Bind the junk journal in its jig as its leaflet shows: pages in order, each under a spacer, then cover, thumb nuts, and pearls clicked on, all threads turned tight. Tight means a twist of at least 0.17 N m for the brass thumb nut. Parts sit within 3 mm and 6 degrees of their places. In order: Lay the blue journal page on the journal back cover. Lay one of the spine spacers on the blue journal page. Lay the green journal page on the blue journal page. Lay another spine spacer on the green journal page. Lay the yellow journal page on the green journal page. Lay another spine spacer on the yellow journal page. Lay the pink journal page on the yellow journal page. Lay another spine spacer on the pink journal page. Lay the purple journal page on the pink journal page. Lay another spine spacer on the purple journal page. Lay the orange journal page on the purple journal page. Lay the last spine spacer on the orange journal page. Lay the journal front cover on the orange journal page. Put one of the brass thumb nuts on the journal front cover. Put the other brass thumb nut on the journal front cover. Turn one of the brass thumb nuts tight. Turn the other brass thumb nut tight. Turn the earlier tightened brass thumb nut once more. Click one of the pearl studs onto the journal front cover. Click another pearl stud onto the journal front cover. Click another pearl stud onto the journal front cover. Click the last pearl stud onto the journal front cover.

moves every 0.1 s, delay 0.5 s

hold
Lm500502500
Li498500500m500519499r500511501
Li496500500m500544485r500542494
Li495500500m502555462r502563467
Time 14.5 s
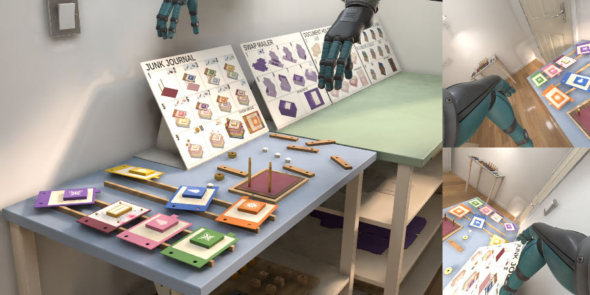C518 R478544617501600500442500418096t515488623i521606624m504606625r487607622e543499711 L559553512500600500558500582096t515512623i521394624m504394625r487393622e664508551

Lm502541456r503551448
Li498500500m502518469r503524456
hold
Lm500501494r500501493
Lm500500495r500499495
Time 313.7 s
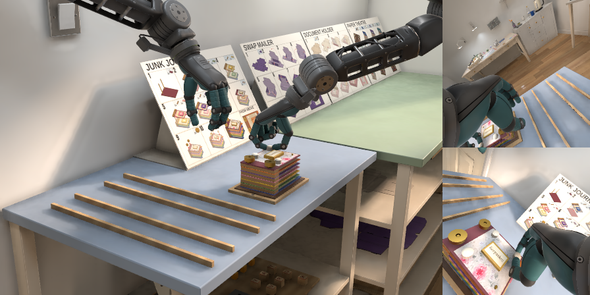C518 R532609563499600498406500535004t517533606i518559608m506545563r490543556e639527571 L494578522500600500419500559033t515477624i524429625m506429625r490460566e412490493

Rt499501499i500497498
Rt500501500i500499500m500500499r500500499
Rt500499500i500501500
Rt500497500i500503500
Rt500495500i500505500
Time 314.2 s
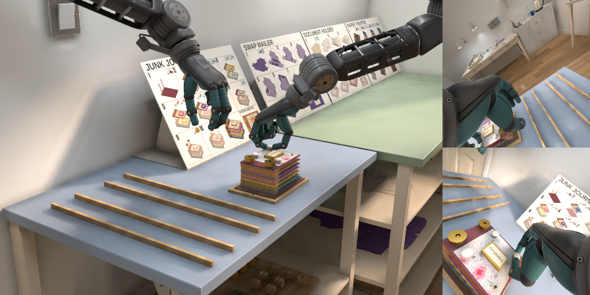C518 R532609563499600498406500535004t518532607i518559609m506544565r490542557e639527572 L494578522500600500419500559033t515477624i524429625m506429625r490460566e412489493

Rt499493499i499508499m500500504r500499503
Rt499497499i499506499m500500506r500499505
Rt500500499i499503499m500500506r500499506
Rm500500505r500499505
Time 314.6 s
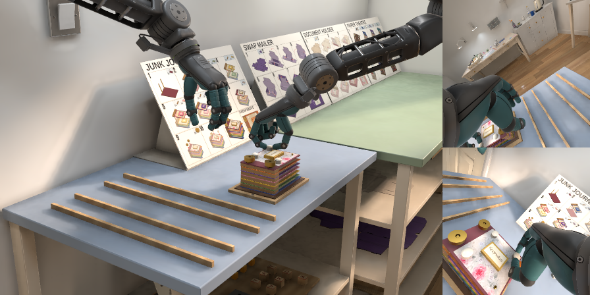C518 R532609563499600499406500535005t518531607i518560609m506544565r490542558e639527572 L494578522500600500419500559033t515477624i524429625m506429625r490460566e412489493

R500496500m500500504
R500493501r500500502
R501495510500502500500
R501500520500503500500
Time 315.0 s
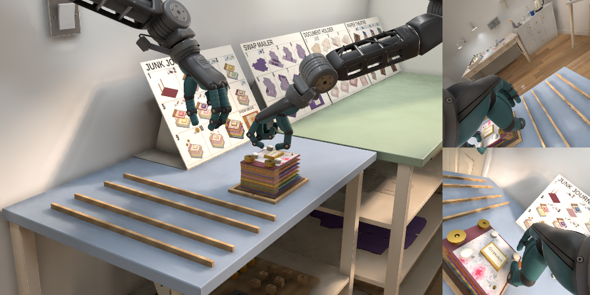C518 R532609563499600499406500535015t517525606i517567608m506544569r490541561e639527572 L494578522500600500419500559033t515477624i524429625m506429625r490460566e412489493

R501506531500505500500
R501511539500506500500
R502514543500506500500
R502515545500506500500e494499517
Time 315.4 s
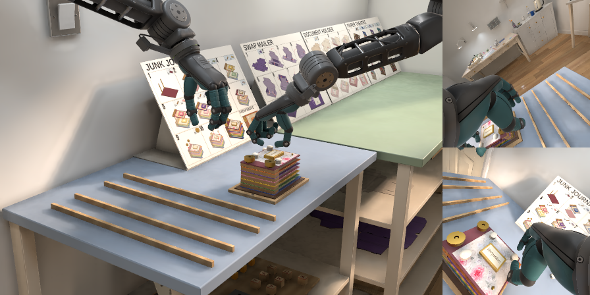C518 R532607564499600499407499536014t517527606i517567608m506544574r490540565e640526572 L494578522500600500419500559033t515477624i524429625m506429625r490460566e412489493

R501515546500507500500e493500516
R501515547501507500500e492501514
R502515546501507500500
R502515545500507499500
